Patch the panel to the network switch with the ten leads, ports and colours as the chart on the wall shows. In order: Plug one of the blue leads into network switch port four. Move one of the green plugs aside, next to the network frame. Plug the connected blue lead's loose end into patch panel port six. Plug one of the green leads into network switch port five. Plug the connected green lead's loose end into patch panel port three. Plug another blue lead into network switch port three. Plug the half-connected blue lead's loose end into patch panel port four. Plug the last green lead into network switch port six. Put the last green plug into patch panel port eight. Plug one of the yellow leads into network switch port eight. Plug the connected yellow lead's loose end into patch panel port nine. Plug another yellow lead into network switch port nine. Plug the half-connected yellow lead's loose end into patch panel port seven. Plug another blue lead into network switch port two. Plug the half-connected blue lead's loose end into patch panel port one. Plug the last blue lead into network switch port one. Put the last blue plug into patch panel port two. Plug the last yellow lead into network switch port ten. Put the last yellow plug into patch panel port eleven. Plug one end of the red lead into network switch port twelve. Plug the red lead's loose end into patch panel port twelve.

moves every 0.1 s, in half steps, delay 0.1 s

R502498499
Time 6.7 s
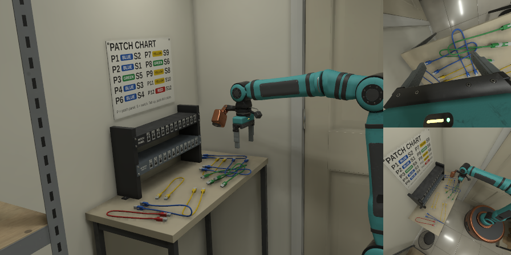C513 R553619662500600500439500421110

R500486487502500503500
R502468470506498508500
R502438443511498514500
R502410416517496522500
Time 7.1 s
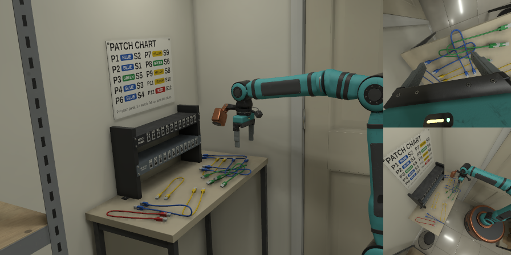C513 R553615659497600502440500420110

R503388394521496529500
R503376382524496532500
R505368378524496535500
R504366375524496535500
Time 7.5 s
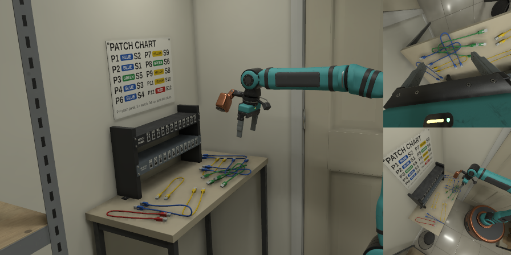C513 R553597642481597514441501419110

R505366373524494535500
R505364371524494535500
R505364374523494536500
R504364374523494537500
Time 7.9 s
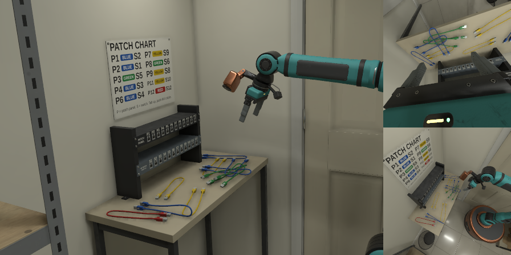C513 R553576622463589526443501417110

R505364374523494537500
R504364373523494535500
R505368374522494536500
R504372380520496535500
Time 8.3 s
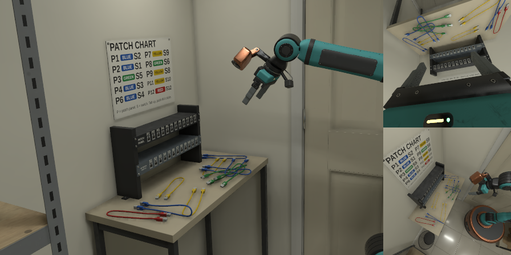C513 R554555602446576536446501416110

R504388397516496532500
R503410417513496525500
R501440444509496517500
R500466468
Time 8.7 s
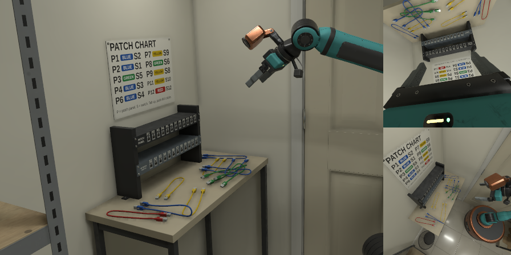C513 R554540588435564541447500415110

hold
hold
hold
hold
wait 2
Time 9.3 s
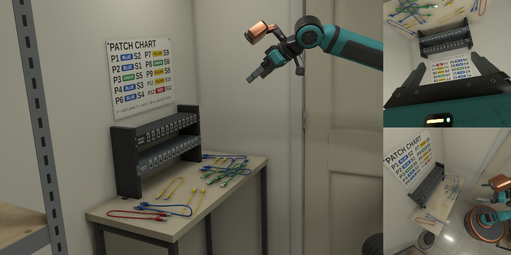C513 R554538586434563541448500415110

R502498498
R504498498
hold
hold
R502498498
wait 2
E497502
E479517
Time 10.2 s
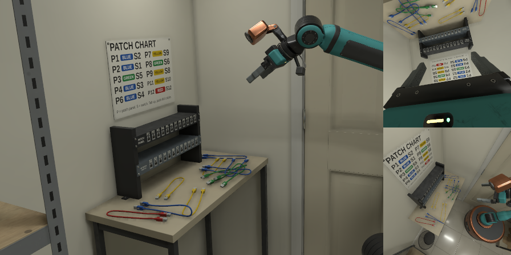C513 R554538586434563541448500415110

E448541
E415568
E393585
E390588
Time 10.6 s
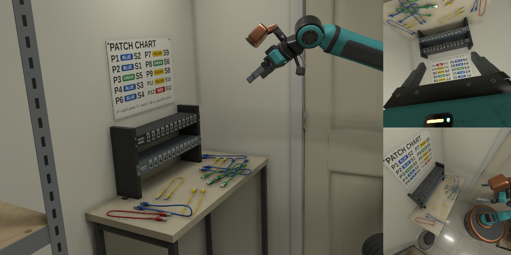C513 R554538586434563541448500415110

E406575
E439549
hold
hold
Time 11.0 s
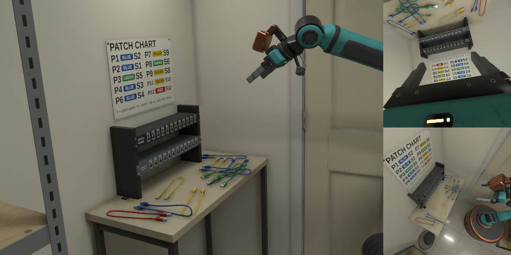C513 R554538586434563541448500415110

hold
hold
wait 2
R498516520500508500460
R497536544499516498460
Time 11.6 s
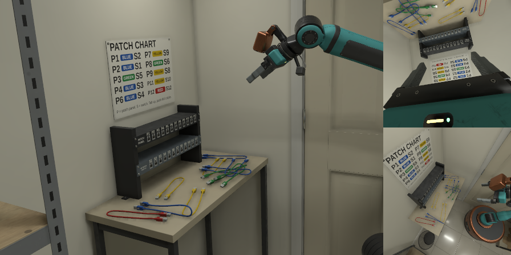C513 R554538586434563541448500415110

R491566581499528498460
R489588608497538499460
R487604630499546498460
R486614641499550498479
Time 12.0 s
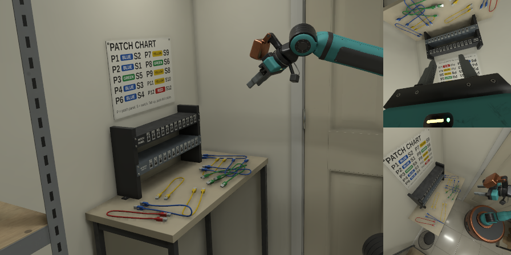C513 R553548599441564549436500424033

R485620645499552499500
R485622647497552497500
R487622649497552497500
R487620649500552497500
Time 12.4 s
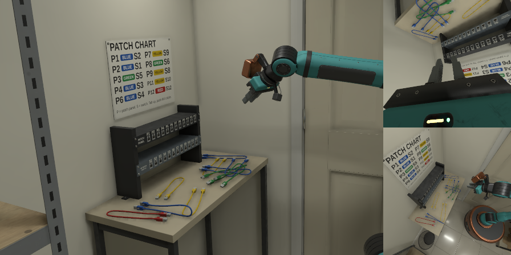C513 R550567622457565562417499444023

R486620650499552497500
R486620647499552497500
R488622648498554499500
R487622649498554499500
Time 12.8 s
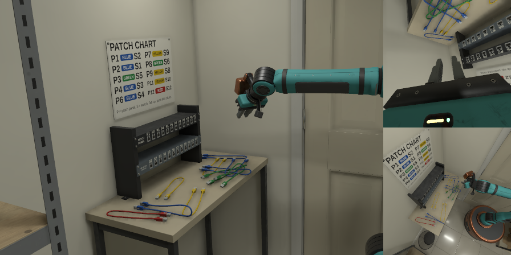C513 R547586645476567571405500468023

R488622649498554499500
R486622648498552498500
R485622649498552498500
R486622645500550500500
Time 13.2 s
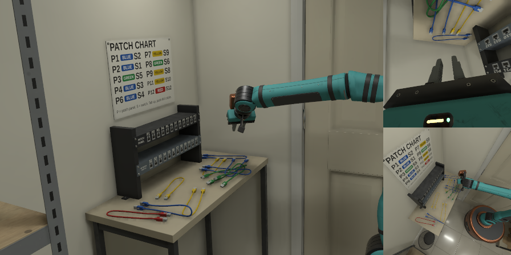C513 R545605668497568573400500497023

R486626630500546500500
R491628607500538500500
R493616569500526500500
R497594537
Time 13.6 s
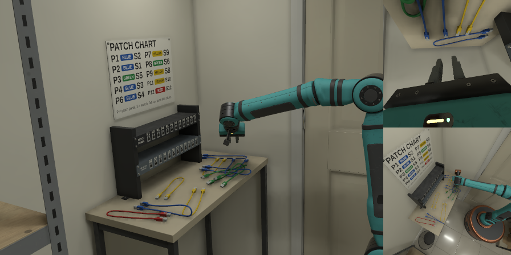C513 R543625688515569571402500520023

R501560514
hold
R502512500
hold
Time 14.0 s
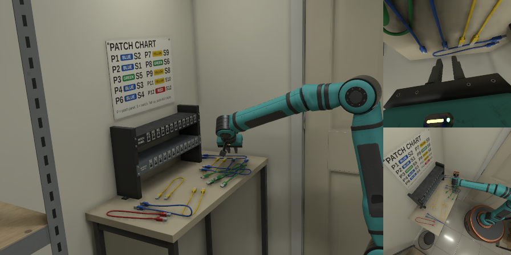C513 R543635691518569570403500524023

hold
hold
R502522508508502498500
R504544516516504496500
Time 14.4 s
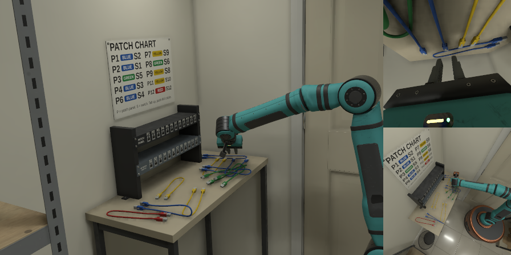C513 R543636692518568571403500524023

R505558521517504496500
R507556519
R505536511
hold
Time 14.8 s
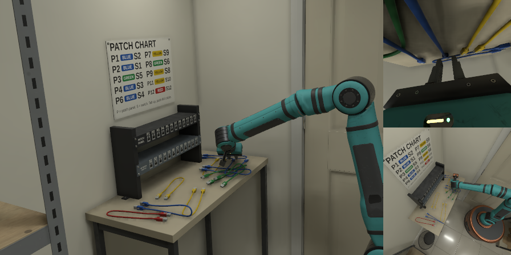C513 R543645695520562575403500526023

R502506501
hold
hold
R502498499500500500477
hold
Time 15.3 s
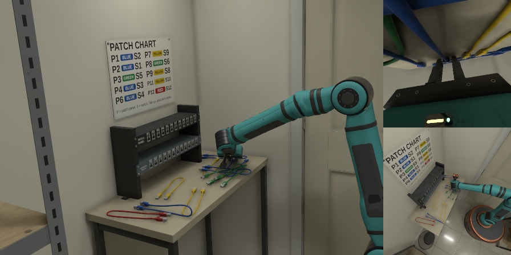C513 R543646695520562576403500526023

hold
hold
hold
hold
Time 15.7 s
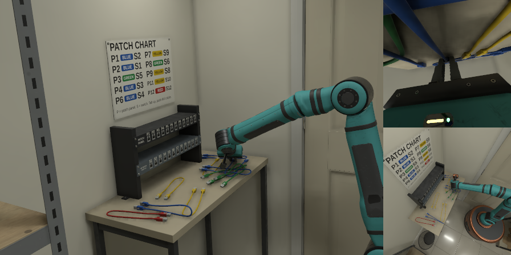C513 R543646695520562576403500526013

R498474492
R496450485500498500500
R493424475500496500500
R492410469500492500500
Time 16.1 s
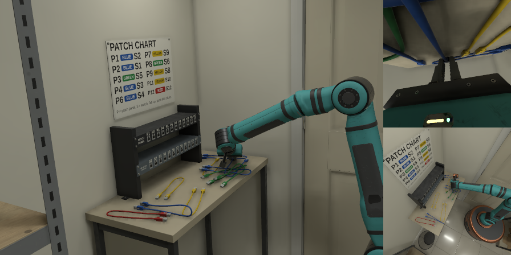C513 R543642694520562576403500526013

R488396462500484500500
R486388454500478500500
R486382448500472500500
R483378446500468500500
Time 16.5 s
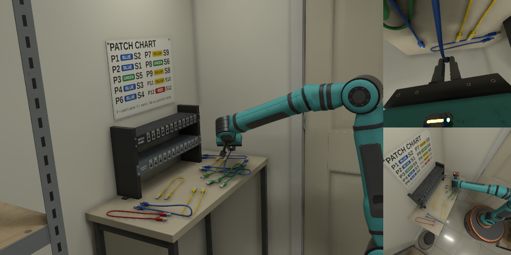C513 R541626688514562577402500518013

R481376444500464500500
R482376446500462500500
R483372445500458502500
R483368446500454502500
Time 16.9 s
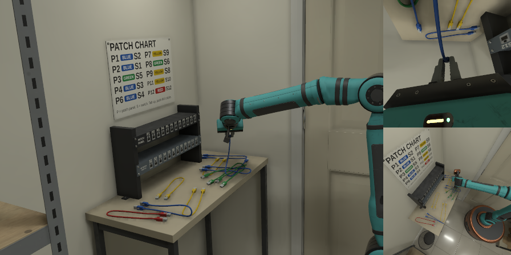C513 R538608679499562578400501499013

R484366447500450502500
R483364450500444502500
R484362451500440502500
R485358453500436502500
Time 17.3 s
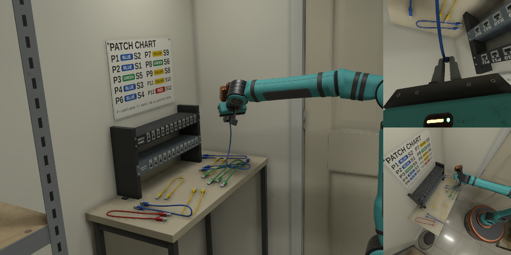C513 R535587671478563575404500472013

R486356453500436500500
R487354455500434500500
R486354458499436502500
R487354465499440502500
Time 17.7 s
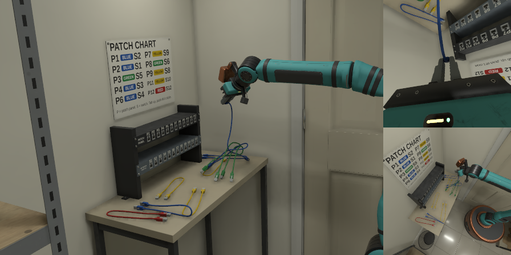C513 R532565664455563563419501441013

R492352475500446503500
R495356485500452503500
R498374491501462501500
R501400494500472500500
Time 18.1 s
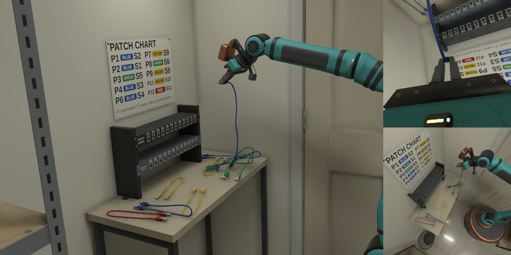C513 R531543660438563547439500420013

R502434496500482500500
hold
hold
hold
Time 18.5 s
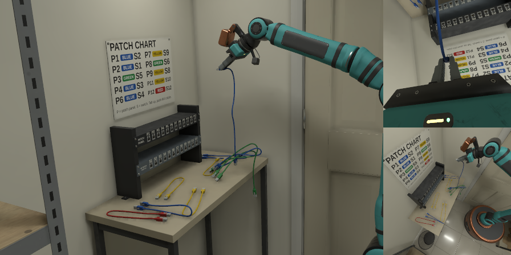C513 R531533660434563541448500415013

hold
hold
hold
hold
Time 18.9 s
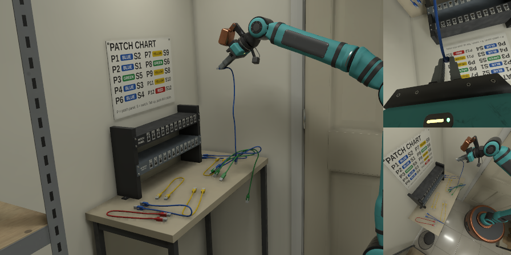C513 R531533660434563540448500415013

hold
hold
hold
hold
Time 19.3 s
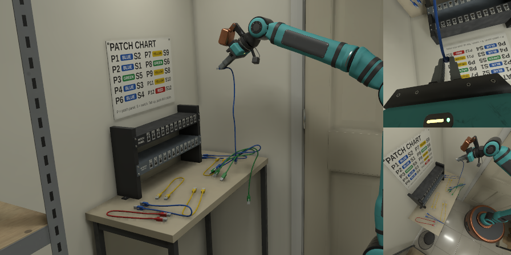C513 R531533660434563540448500415013

hold
hold
hold
hold
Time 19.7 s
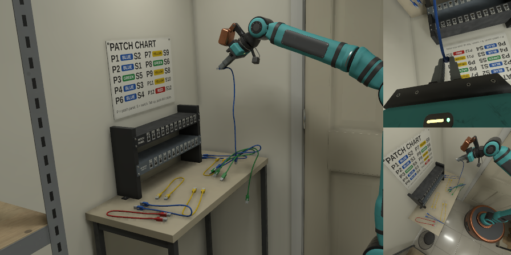C513 R531533660434563540448500415013

hold
hold
hold
hold
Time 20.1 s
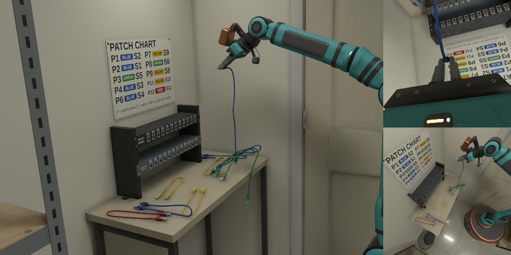C513 R531533660434563540448500415013

hold
E503502
E507504
E507504
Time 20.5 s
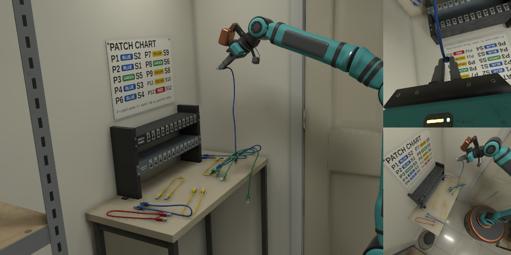C513 R531533660434563540448500415013

hold
hold
hold
hold
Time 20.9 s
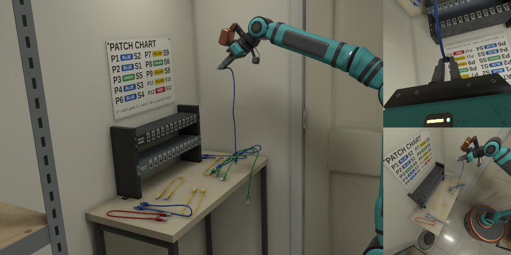C513 R531533660434563540448500415013

hold
hold
hold
E513500
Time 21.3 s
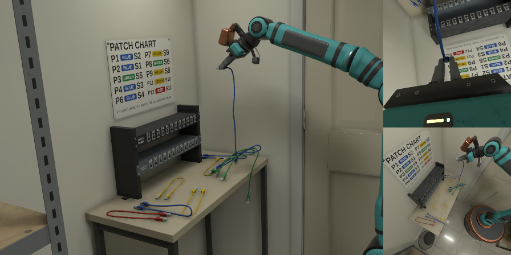C513 R531533660434563540448500415013

E539499
E570498
E592497
E594497
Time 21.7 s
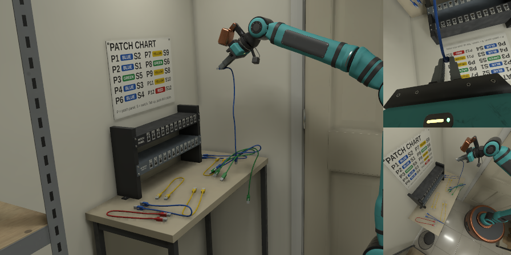C513 R531533660434563540448500415013

E575498
hold
hold
hold
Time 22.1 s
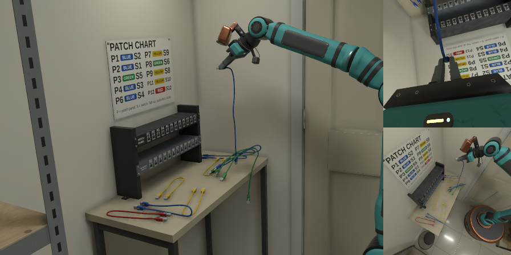C513 R531533660434563540448500415013

hold
hold
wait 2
E494500
E474500
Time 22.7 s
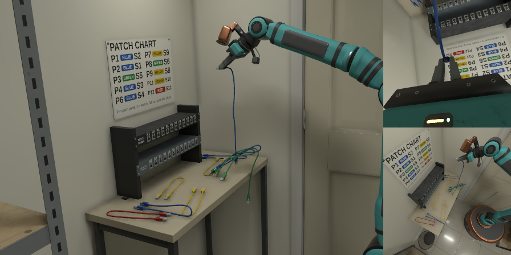C513 R531533660434563540448500415013

E443500
E409500
E381500
E362500
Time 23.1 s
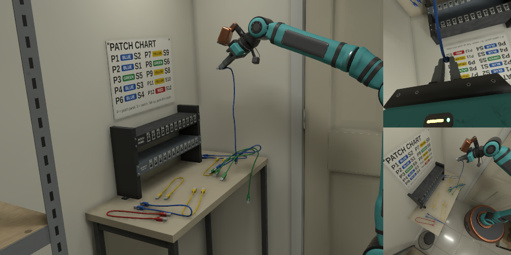C513 R531533660434563540448500415013

E356500
E364500
E385500
E416500
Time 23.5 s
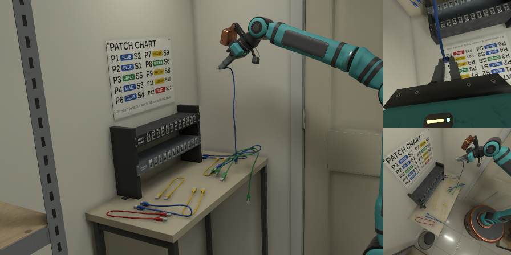C513 R531533660434563540448500415013

hold
hold
hold
hold
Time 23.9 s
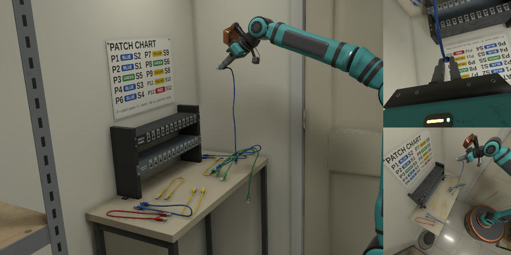C513 R531533660434563540448500415013

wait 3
E504500
E523500
E554500
E586500
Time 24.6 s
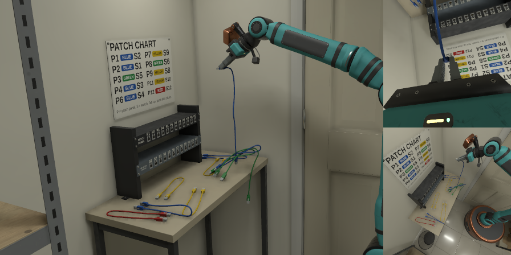C513 R531533660434563540448500415013

E603500
E599500
E574500
hold
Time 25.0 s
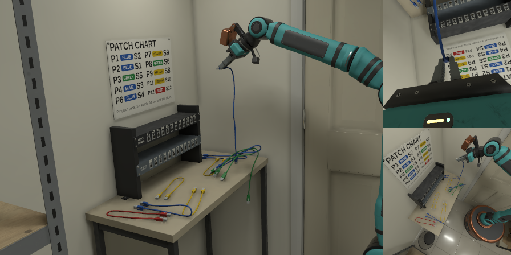C513 R531533660434563540448500415013

hold
hold
hold
hold
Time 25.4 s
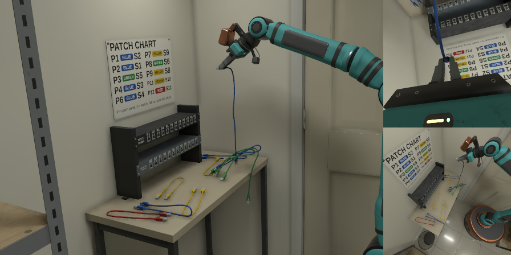C513 R531533660434563540448500415013

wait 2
R494498518500514500500
R488500538500530500500
R480502558500546500500
R477502569500554500500
